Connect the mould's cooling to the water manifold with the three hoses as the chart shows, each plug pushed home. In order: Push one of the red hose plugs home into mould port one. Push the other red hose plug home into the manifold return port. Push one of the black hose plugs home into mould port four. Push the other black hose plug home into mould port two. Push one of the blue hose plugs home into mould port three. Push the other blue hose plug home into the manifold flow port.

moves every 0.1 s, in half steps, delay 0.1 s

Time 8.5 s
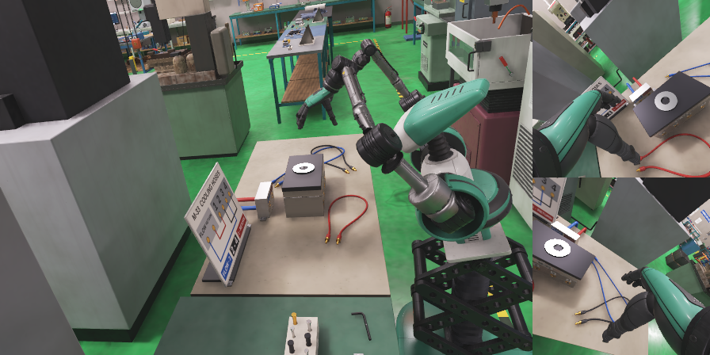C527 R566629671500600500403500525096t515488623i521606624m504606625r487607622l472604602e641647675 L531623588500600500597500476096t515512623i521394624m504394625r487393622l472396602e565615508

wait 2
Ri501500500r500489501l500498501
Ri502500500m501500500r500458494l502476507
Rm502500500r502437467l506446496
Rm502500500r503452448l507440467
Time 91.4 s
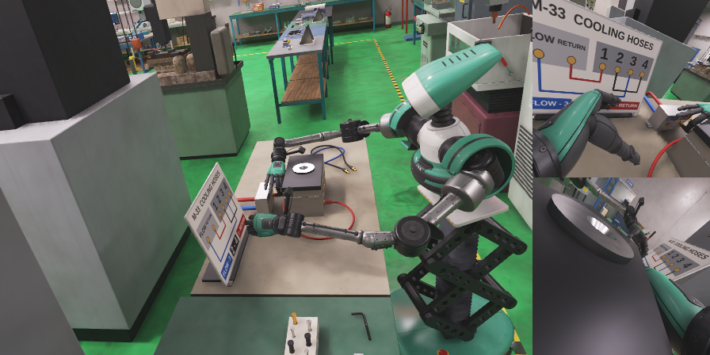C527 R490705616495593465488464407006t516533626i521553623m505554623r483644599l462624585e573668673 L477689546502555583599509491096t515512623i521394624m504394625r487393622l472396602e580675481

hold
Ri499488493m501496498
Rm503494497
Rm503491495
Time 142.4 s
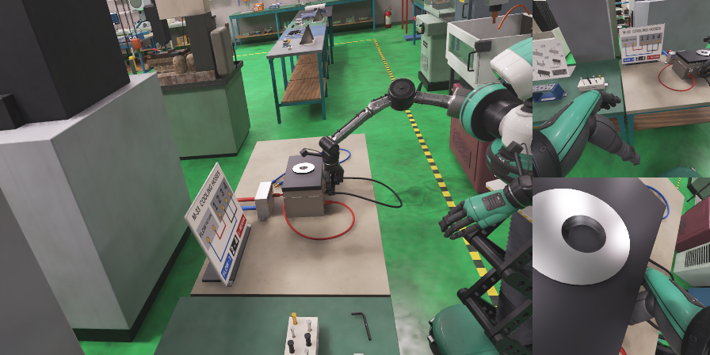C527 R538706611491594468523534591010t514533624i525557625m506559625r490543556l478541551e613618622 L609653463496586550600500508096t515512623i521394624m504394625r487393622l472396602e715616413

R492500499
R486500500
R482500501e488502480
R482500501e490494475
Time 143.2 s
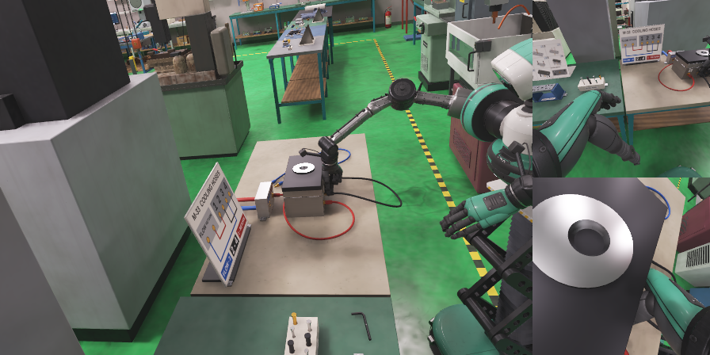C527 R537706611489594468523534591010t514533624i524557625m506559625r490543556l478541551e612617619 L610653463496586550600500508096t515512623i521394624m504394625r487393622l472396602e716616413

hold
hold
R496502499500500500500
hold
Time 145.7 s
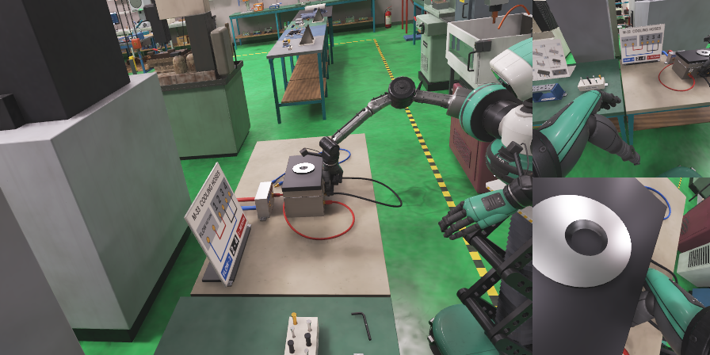C527 R537706611488594468523534591020t514528624i524562626m506564625r490543556l478541551e612616621 L609653463496586550600500508096t515512623i521394624m504394625r487393622l472396602e715616413

R525500494500492498500m500499500
R533502492500488502500t500501500i500502500r500499502l500499501
R532502495501488504500m501500500r500499504l500499503
R522502496t501502500r500498507l501498506
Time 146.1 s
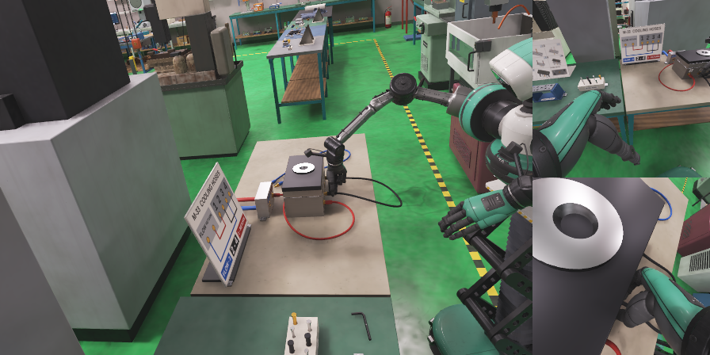C527 R543706610489594467515534593020t514529624i524564626m506563625r490542558l478541552e615613625 L609653463496586550600500508096t515512623i521394624m504394625r487393622l472396602e715616413

R510500498500498500500
Rr500500504
Ri499500500r500500502l500500502
Rr500500502
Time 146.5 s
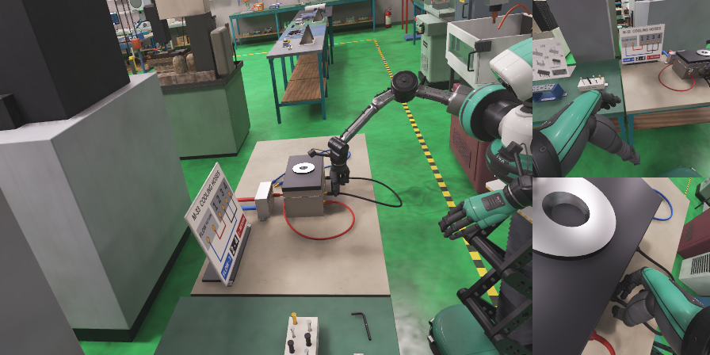C527 R544707609490594467515534593019t515530624i524564626m507563625r490541564l479539557e616612625 L609653463496586550600500508096t515512623i521394624m504394625r487393622l472396602e715616413

Rr500500502l500500502
Rr500500502
R498498500500500502500
R496498501501498504500
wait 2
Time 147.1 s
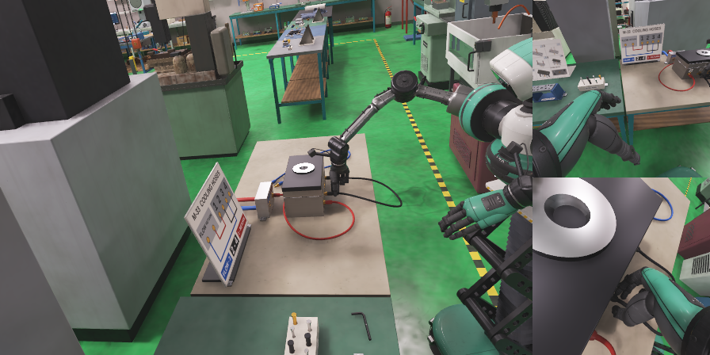C527 R543706609489594467513534593019t515530624i523564626m507563625r490541566l478539559e616612626 L609653463496586550600500508096t515512623i521394624m504394625r487393622l472396602e715616413

R500500500i500498500m500499500
Rt500504500i500495500m500495500
Ri500494500
Rt500504500i500494500m500495500
Rt500504500i500500499m500495500
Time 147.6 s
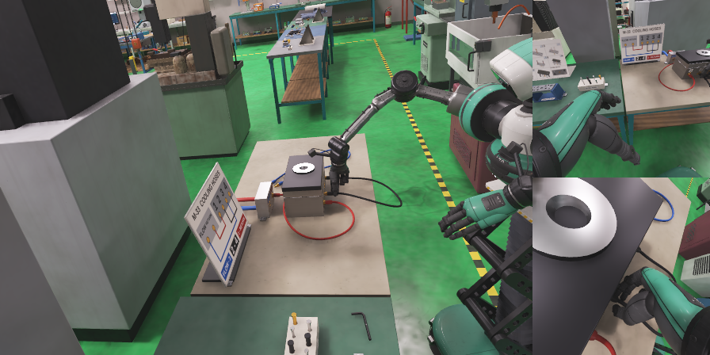C527 R543707609488594467513534593011t515533624i524560626m507559625r490541566l478539559e616612626 L609653463496586550600500508096t515512623i521394624m504394625r487393622l472396602e715616413

Ri500501499m500495500
R498498498t500504500m500495500
R494498499t500499500m500494500
R488500500t500503499m499497499
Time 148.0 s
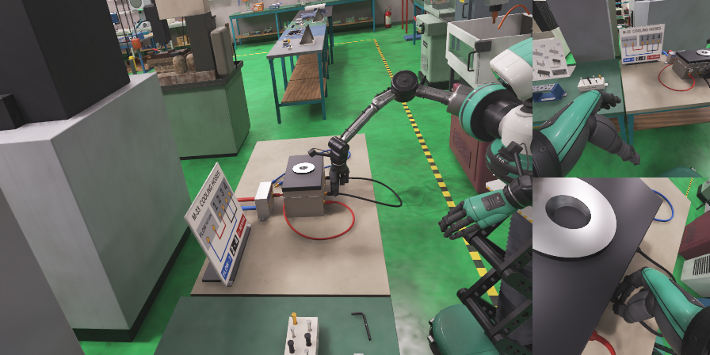C527 R543706609488594467513534593008t515535625i524561625m507555626r490541566l478539559e616612625 L609653463496586550600500508096t515512623i521394624m504394625r487393622l472396602e715616413

R484500501t502522492i498490497m499489494r500500498l501500499
R484500501t505538482i497482493m498482489r500500497l501500497
R482500501t508546473i496478490m498478485r500500497
R480498501r500500497l501500497
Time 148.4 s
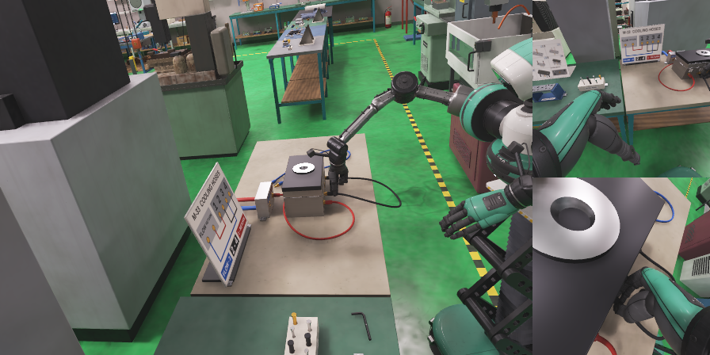C527 R543707610489594468513534593005t514536624i524558625m507554626r490541564l479539557e615613624 L610653463496586550600500508096t515512623i521394624m504394625r487393622l472396602e716616413

R478498502m498477485r500500497
R477496498t508545473i490482492r500500497l500500498
R475496498499500504500m498476485r500500497l500500498
Ri490481491l500500498
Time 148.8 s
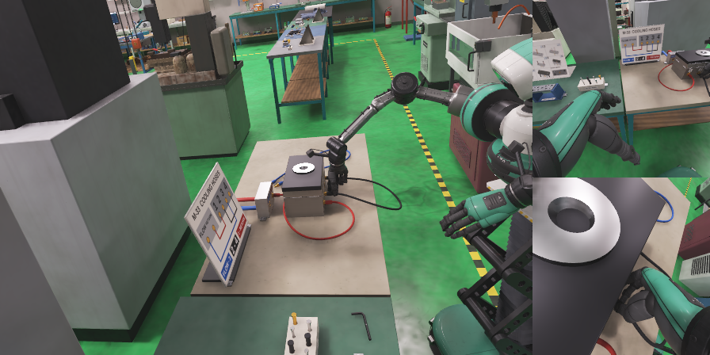C527 R542707610490594468514534593004t513537624i528558625m506554626r490540560l479539554e615614624 L610653463496586550600501508096t515512623i521394624m504394625r487393622l472396602e716616413

R476498500i492479490r500501497l500501498
R476500502i496477489
R480500501l500501499
R476498500i497478490r500501499l500501499
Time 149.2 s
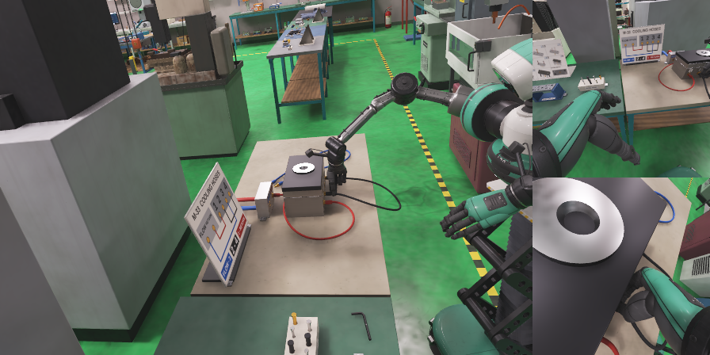C527 R541706610490594467514534593004t514537624i524558625m506554626r490541557l479540552e615614624 L610653463496586550600500508096t515512623i521394624m504394625r487393622l472396602e715616413

Rl500501499
R473496499r499501499l500501499
Rr499501499
R473496499
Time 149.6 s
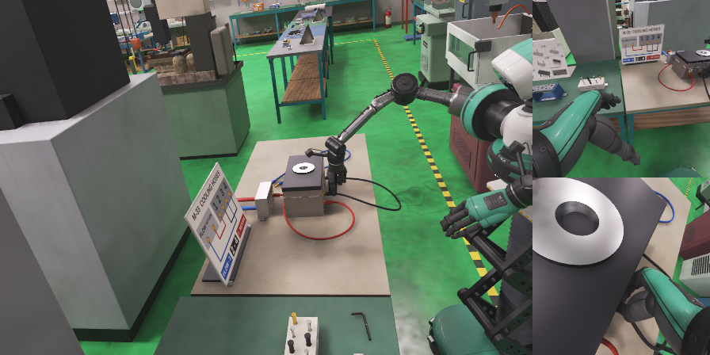C527 R541706610490594467514534593004t513537624i524558625m506554626r490542556l478542551e614614623 L610653463495586550600501508096t515512623i521394624m504394625r487393622l472396602e715616413

R473496499
hold
R471496497
hold
hold
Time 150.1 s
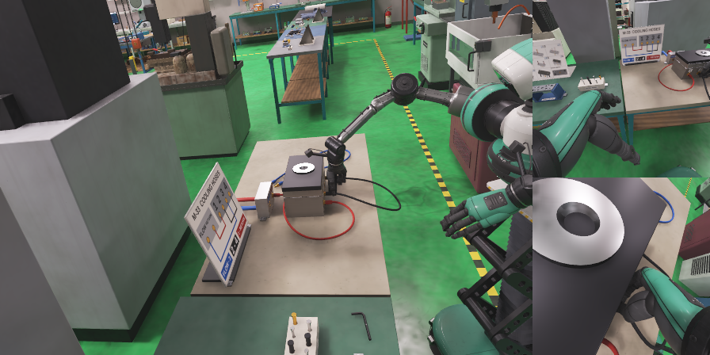C527 R541706610490594467514534593004t513537624i524558625m506554626r490543556l478542551e614614623 L610653463495586550600501508096t515512623i521394624m504394625r487393622l472396602e715616413

R491502497500500502500t508543475i496479490m498477486
R491498495499500504500t505529486i497487494m499487491r500499502l501499503
R489498496t502505498i501500499m500503498r500498506
Rt501490500i505508500m500512499l500499505
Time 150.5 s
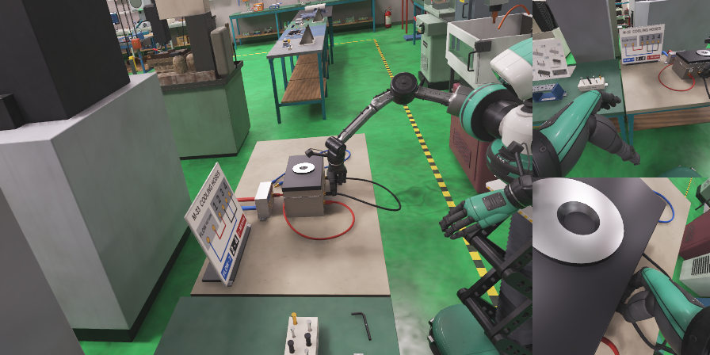C527 R541706609490594467514534593005t514538624i521560625m507557625r490541559l479541553e615613624 L609653463496586550600500508096t515512623i521394624m504394625r487393622l472396602e715616413

R487496498501500504500t501488501i503508501m500511500l500499504
Rt502487501i502506500m500510500r500500502
Rt501495500m500503500r500500502l500500502
Rt500499500i501500500r500500502
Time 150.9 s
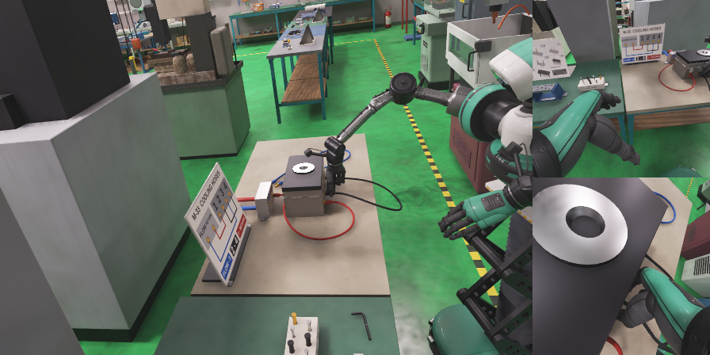C527 R539706609488594467513534593028t515525624i524568625m506569625r490540563l478540557e614613624 L609653463496586550600500508096t515512623i521394624m504394625r487393622l472396602e715616413

Rt500501500i500499500m500498500r500500502l500500502
Rr500500502
R502500502l501500501
Rr500500501
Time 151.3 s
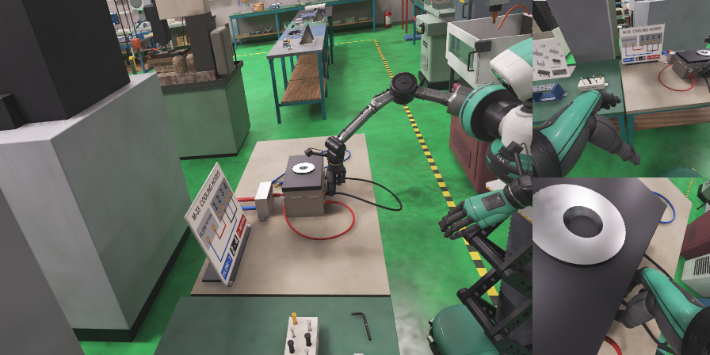C527 R540706609488594467513534593026t515526624i524567625m506567625r490540565l478540559e615613624 L609653463496586550600500508096t515512623i521394624m504394625r487393622l472396602e716616413

Rl501499501
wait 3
Li501500500r500508501l500501501
Li502500500m501500500r500538496l502520507
Li502500500m502500500r502562471l505552498
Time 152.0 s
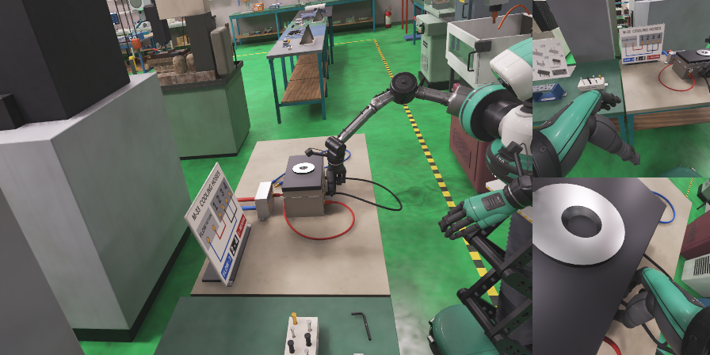C527 R540706609488594467513534593026t515526624i524567625m506567625r490540566l479539560e615613624 L609653463496586550600500508096t515512623i522395624m504394625r487409622l472402605e715616413

Lr502551451l507561471
Lr503523453l505538452
Ll502511465
Ll500499484
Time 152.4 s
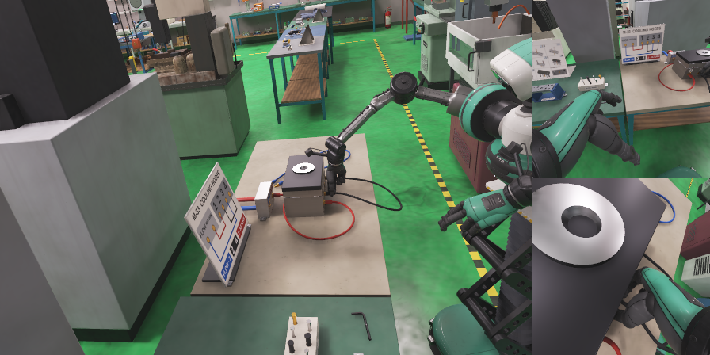C527 R540706609488594467513534593026t515526624i524567625m506567625r490540566l479539560e615613624 L609653463496586550600500508096t515512623i523394624m506394625r490460569l479462565e716616413

Lr500500498
R504482499500496500500 Lr500500499
R512454498502488502500 Ll500500499
R522426498505480505500
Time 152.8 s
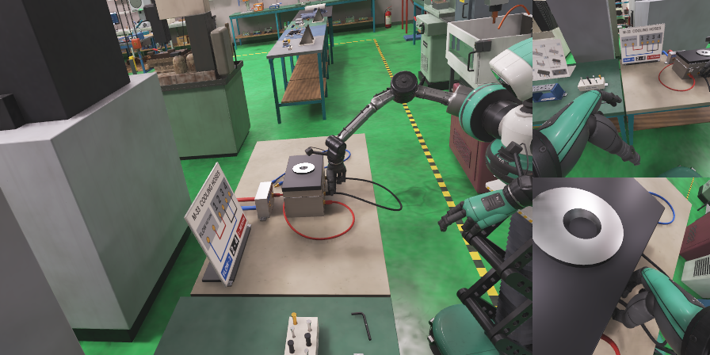C527 R541702609489594467510534594026t515526624i524567625m506567625r490540566l479539560e617610625 L609653463496586550600500508096t515512623i523394624m506394625r490460567l479461560e715616413

R530410497505474507500
R535416494504468510500
R537436490500466510500
R536456488500466510500
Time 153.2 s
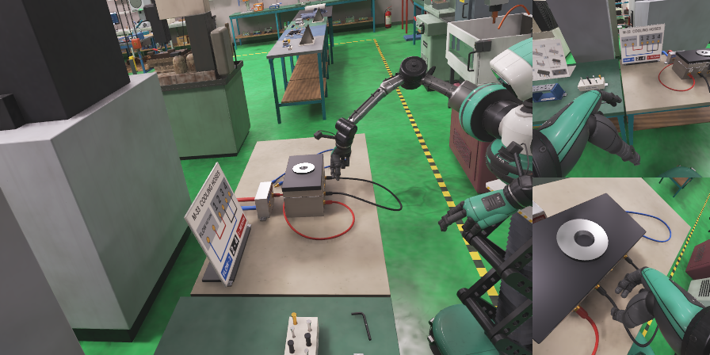C527 R548685607489594467487531594026t515526624i524567625m506567625r490540566l479539560e628601634 L609653463496586550600500508096t515512623i523394624m506394625r490460566l478461560e715616413

R536470488498466511500
R538474485498464511500
R538476485496464511500
R538476485496464511500
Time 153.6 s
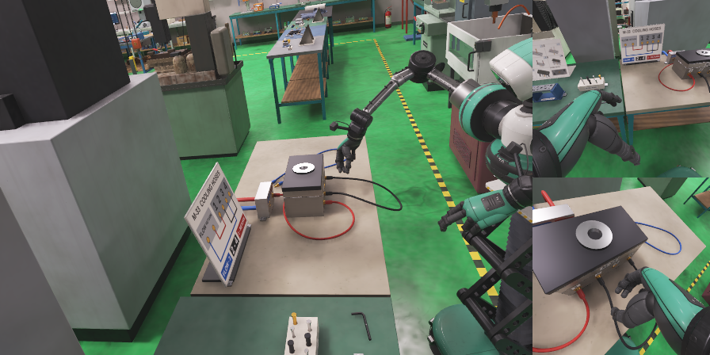C527 R556679604490592463460530587026t515526624i524567625m506567625r490540566l479539560e639600644 L609653463496586550600500508096t515512623i523394624m506394625r490460566l478461560e715616413

R538478487498466511500
R536476488498466513500
R536476486496466513500
R538476485496464511500
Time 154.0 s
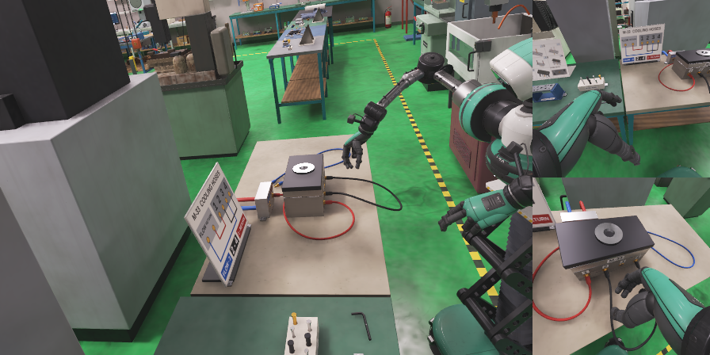C527 R564674601491591459437527573026t515526624i524567625m506567625r490540566l479539560e651608654 L609653463496586550600500508096t515512623i523394624m506394625r490460566l478461560e715616413

R538476487498464511500
R536476488498466511500
R536478486496466511500
R537478481496464511500
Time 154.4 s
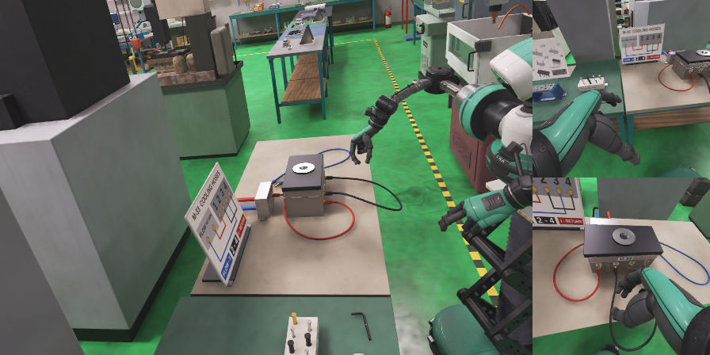C527 R572669598495589455419522554026t515526624i524567625m506567625r490540566l479539560e660628661 L609653463496586550600500508096t515512623i523394624m506394625r490460566l478461560e715616413

R537478481496464511500
R536478484498464511500
R536478486498466511500
R538476485498466511500
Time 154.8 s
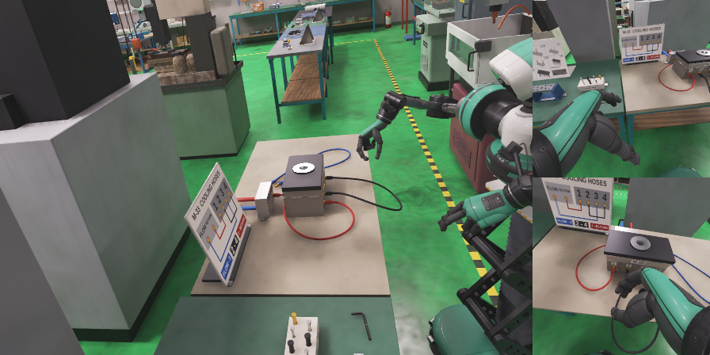C527 R580664594499588453406515530026t515526624i524567625m506567625r490540566l479539560e664653659 L609653463496586550600500508096t515512623i523394624m506394625r490460566l478461560e716616413

R538476485496464511500
R536476486496464511500e516538489
R536476486496466511500
R532478484498468511500
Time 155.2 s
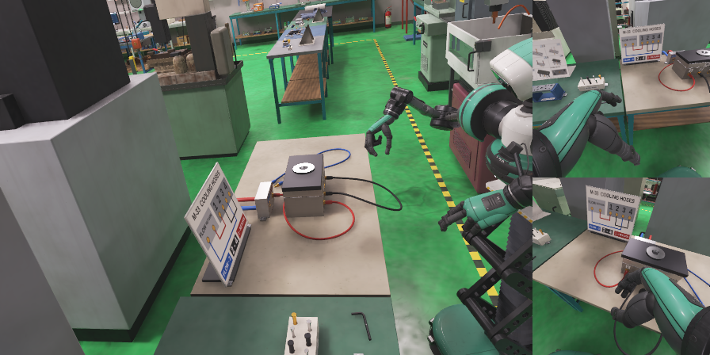C527 R588658591504587451400507505026t515526624i524567625m506567625r490540566l479539560e667662656 L609653463496586550600500508096t515512623i523394624m506394625r490460566l478461560e715616413

R528482487497472509500
R525484490497476509500
R519488491499482506500
R511492494498488502500
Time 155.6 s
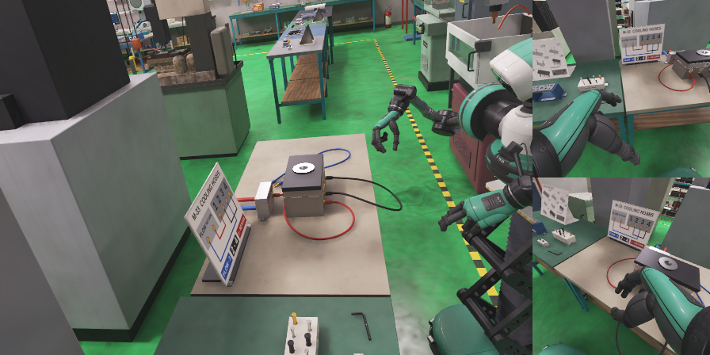C527 R593655588506587451401500488026t515526624i524567625m506567625r490540566l479539560e668666654 L609653463496586550600500508096t515512623i523394624m506394625r490460566l478461560e715616413

R506496497
R502498500500498500500
hold
hold
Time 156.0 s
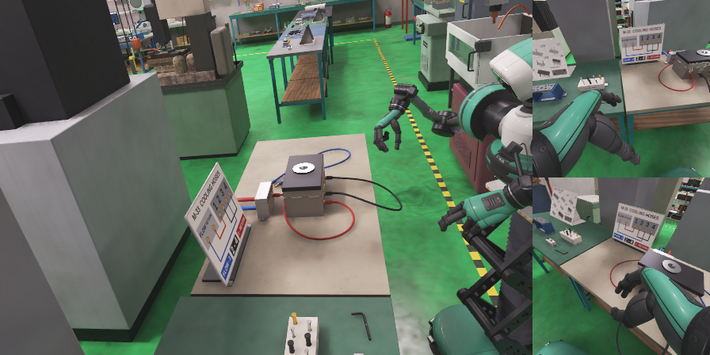C527 R594655588508587451401500485026t515526624i524567625m506567625r490540566l479539560e668666654 L609653463496586550600500508096t515512623i523394624m506394625r490460566l478461560e715616413

hold
hold
R496500499
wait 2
R500500500
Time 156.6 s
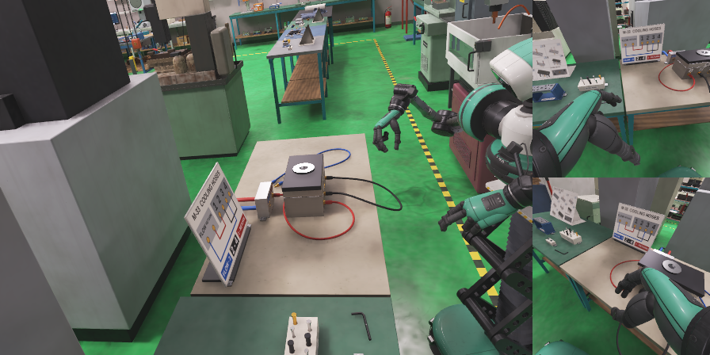C527 R593655587508587451401500485026t515526624i524567625m506567625r490540566l479539560e668666655 L609653463496586550600500508096t515512623i523394624m506394625r490460566l478461560e715616413

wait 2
B500498499
B500494499
B501489498
B502484497
B502479496
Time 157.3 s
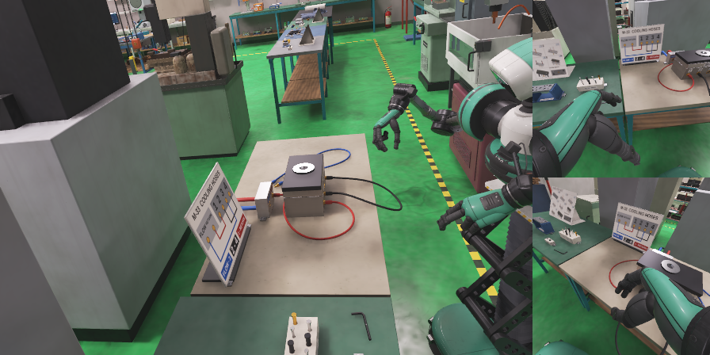C527 R593655591507587451401500485026t515526624i524567625m506567625r490540566l479539560e667666659 L608653466496586550600500508096t515512623i523394624m506394625r490460566l478461560e714616417

B503474495
B503470494
B503465493
B504461492
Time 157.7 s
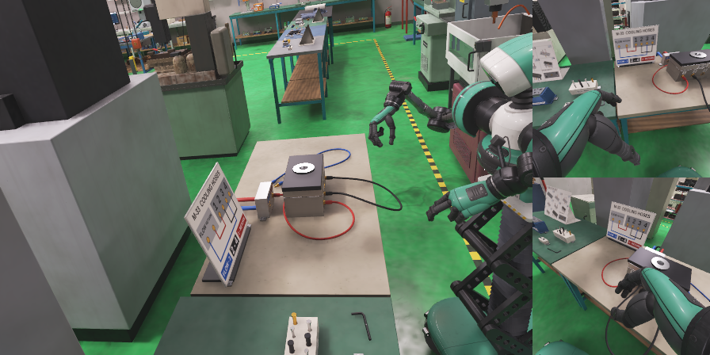C527 R591655604507587451401500487026t515526624i524567625m506567625r490540566l479539560e667666672 L604653479497586550600500506096t515512623i523394624m506394625r490460566l478461560e709616429

B505457491
B505453490
B505449490
B505445490
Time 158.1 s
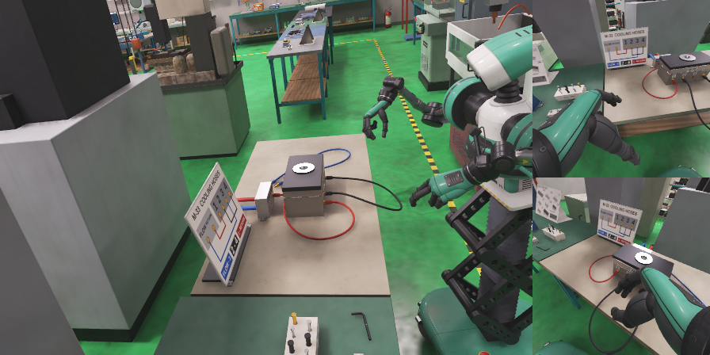C527 R589655625505587451401500489026t515526624i524567625m506567625r490540566l479539560e667666691 L599653499498586550600500503096t515512623i523394624m506394625r490460566l478461560e702616448

B505442489
B505440488
B506438487
B506436487
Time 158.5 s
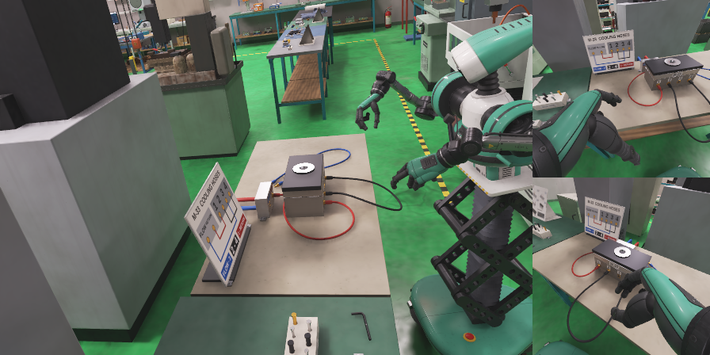C527 R588655653504587450400500493026t515526624i524567625m506567625r490540566l479539560e667666717 L593653527500586550600500500096t515512623i523394624m506394625r490460566l478461560e694616473

B506434487
B506433487
B507432486
B507432486
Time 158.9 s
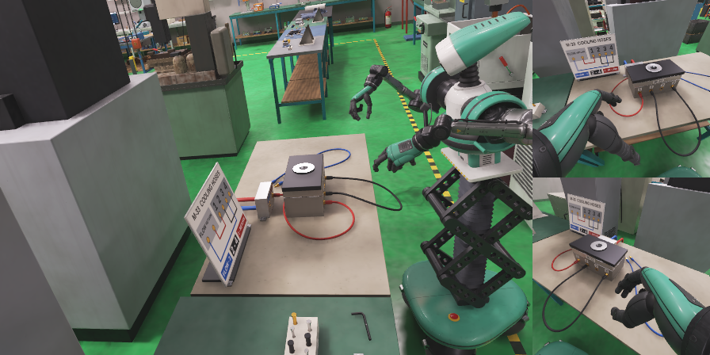C527 R586655684502587450400500497026t515526624i524567625m506567625r490540566l479539560e668666746 L587653559502586550600500496096t515512623i523394624m506394625r490460566l478461560e686616500

B506431487
B506431487
B507432486
B507434486
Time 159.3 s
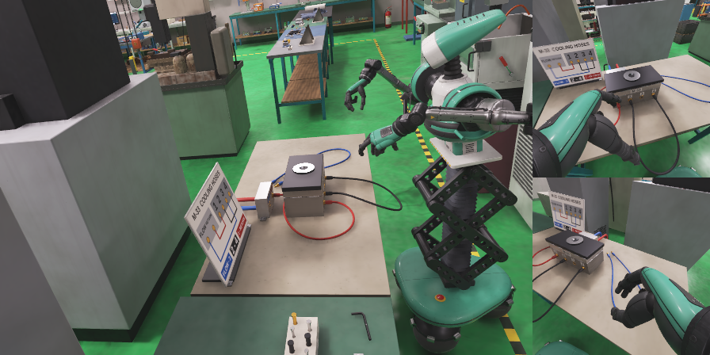C527 R587655717500587450400500501026t515526624i524567625m506567625r490540566l479539560e671666775 L582653592504586550600500492096t515512623i523394624m506394625r490460566l478461560e678616529

B506435487
B506436488
B506438488
B505441488
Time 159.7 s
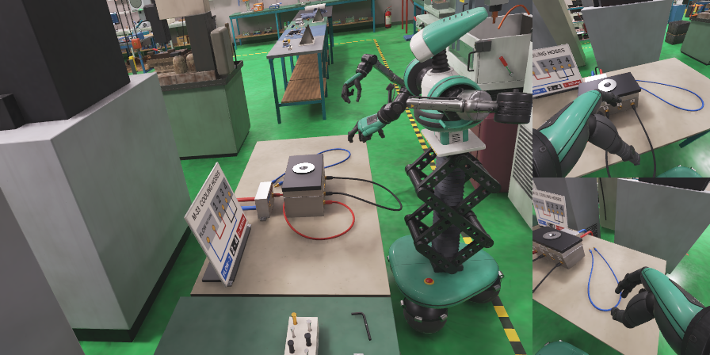C527 R588655748498587450400500504026t515526624i524567625m506567625r490540566l479539560e674666802 L579653623506586550599500488096t515512623i523394624m506394625r490460566l478461560e673616556

B505444489
B505447490
B505451490
B504455491
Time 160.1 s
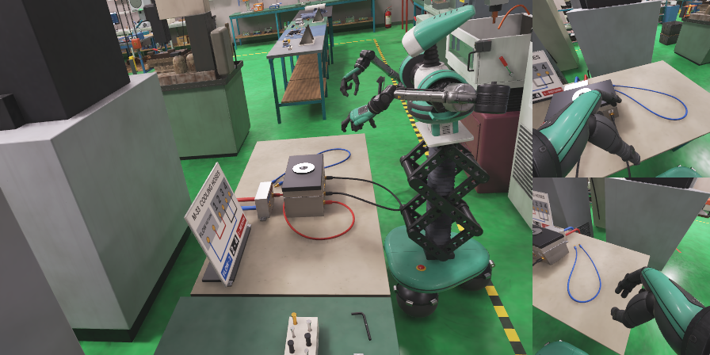C527 R590655774496587450400500508026t515526624i524567625m506567625r490540566l479539560e678666825 L577653650507587550599500485096t515512623i523394624m506394625r490460566l478461560e669616579

B504458492
B504462492
B504467493
B503471494
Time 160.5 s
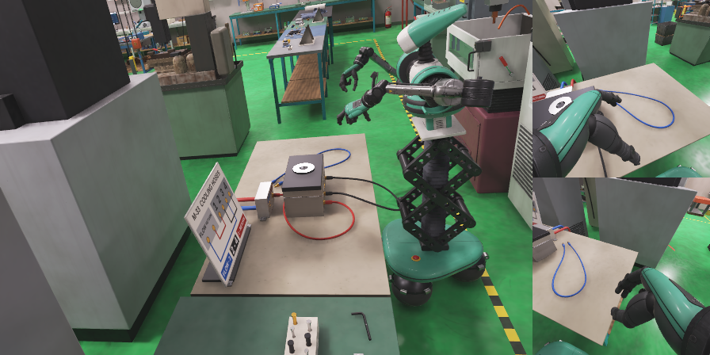C527 R592655794495587450401500510026t515526624i524567625m506567625r490540566l479539560e681666841 L576653669509587549598500483096t515512623i523394624m506394625r490460566l478461560e666616596

B502476495
B502481496
B501486498
B501491499
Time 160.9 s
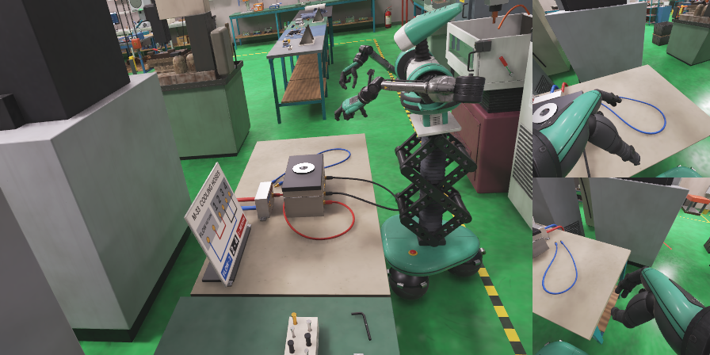C527 R594655804494587450401500511026t515526624i524567625m506567625r490540566l479539560e683666850 L576653680509587549598500481096t515512623i523394624m506394625r490460566l478461560e665616605

hold
hold
hold
hold
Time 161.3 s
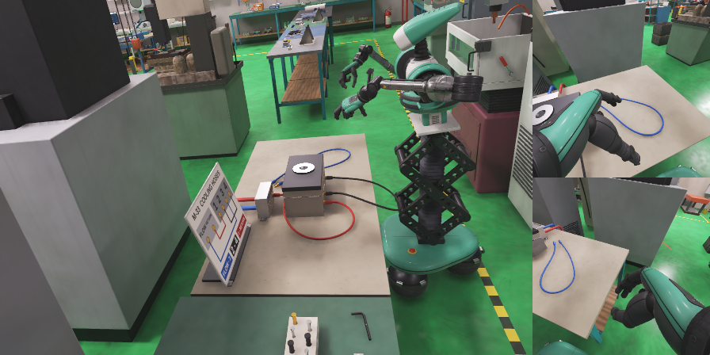C527 R594655806494587451401500512026t515526624i524567625m506567625r490540566l479539560e683666851 L576653681509586549598500481096t515512623i523394624m506394625r490460566l478461560e665616605

hold
hold
hold
hold
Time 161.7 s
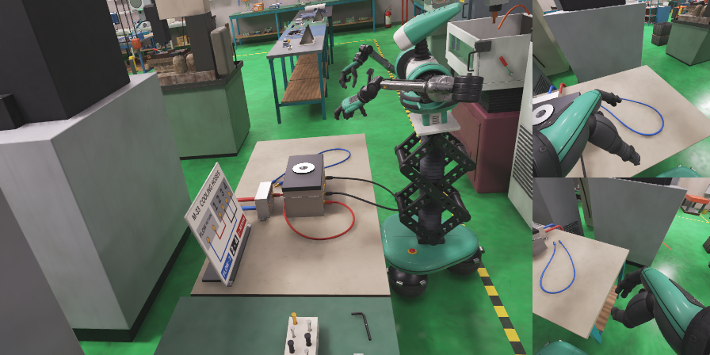C527 R594655806494587451401500512026t515526624i524567625m506567625r490540566l479539560e683666851 L576653682509587549598500481096t515512623i523394624m506394625r490460566l478461560e665616605

L484514503497510504500t500498501i500505501m500502500
L465530510492520506500t500493501i500511501m500508500
L451542514488528508500t500489501i501514501m500512500
L445548515485532511500t500488501i501512500m500512500
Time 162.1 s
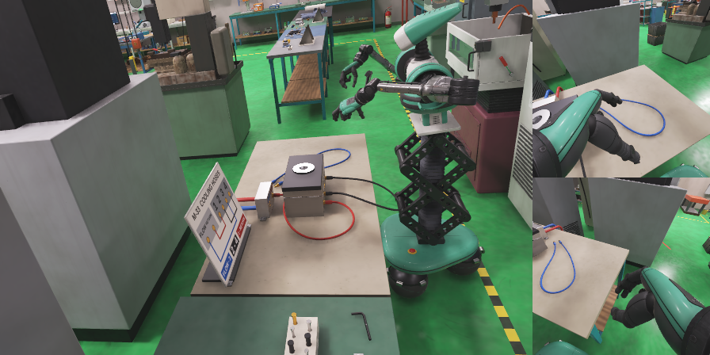C527 R594655806494587451401500512026t515526624i524567625m506567625r490540566l479539560e683666851 L571657682511589545596502472091t515507624i523404626m506399625r490460566l478461560e655621604

L443550516486532513500t500488500i500511500m500512500
L444548517486532513500t500488500i500511500m500512500
L446548517486534513500t500488500i500511500m500512500
L444550517484534514500t500488500i500512500m500512500
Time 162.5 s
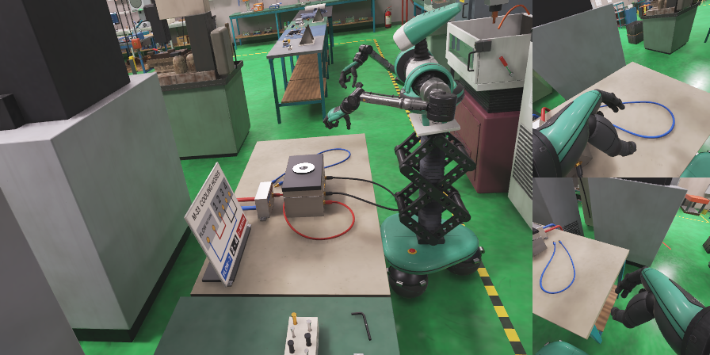C527 R594655806494587451401500512026t515526624i524567625m506567625r490540566l479539560e683666851 L559668685514593533586506449059t515492624i524419626m506416625r490460566l478461560e637634606

L444550517484532514500t500490500i500511500m500512500
L444548517485532511500t500490500i500506500m500510500
L446548517485532511500t500492500i500503500m500505500
L447548518486534513500t500497500m500503500
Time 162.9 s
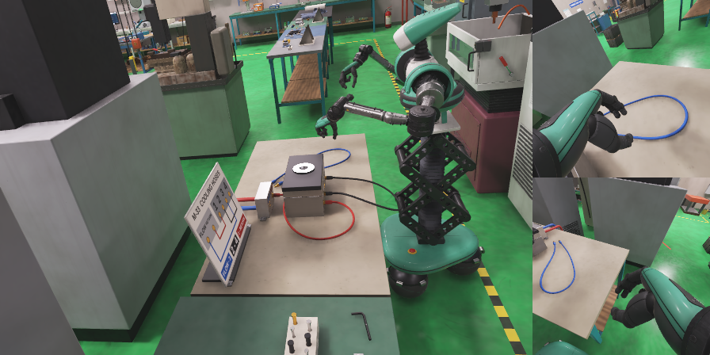C527 R594655806494587451401500512026t515526624i524567625m506567625r490540566l479539560e683666851 L547678688512597520570506429033t515478625i524431626m506430625r490460566l478461560e622646614

L447548518486534513500t500499500i500502500
L446548517484534514500t500493498i499505499m500505499r500500498l501500498
L448550516484532514500t500498500i500500499m501500500r500500499l501500500
L451554514486530513500i500499500
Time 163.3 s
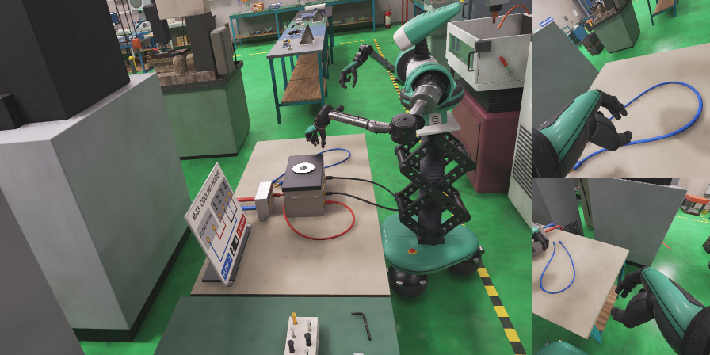C527 R594655806494587451401500512026t515526624i524567625m506567625r490540566l479539560e683666851 L535689691507600507549503413024t515473624i523434625m506434625r490460565l479461559e611654624

L465564510490524511500r500500501
L483570506494516507500t500501500
L496562502498510505500e498514510
L500546500498506505500
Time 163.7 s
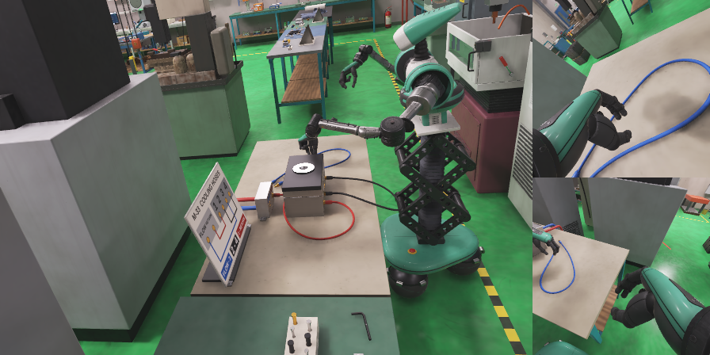C527 R594655806494587451401500512026t515526624i524567625m506567625r490540566l479539560e683666851 L529702693502600501534500406028t515474624i524432625m507432625r490460566l479461560e607658630

L499524498
L500510500
L500500500
hold
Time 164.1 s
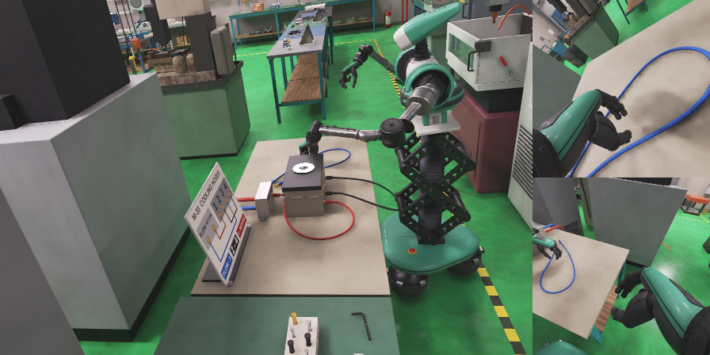C527 R594655806494587451401500512026t515526624i524567625m506567625r490540566l479539560e683666851 L528707693500600500533500406028t515475624i524432625m507432625r490460566l479461560e607659631

L503498496
L507498481
L512498465
L513498463
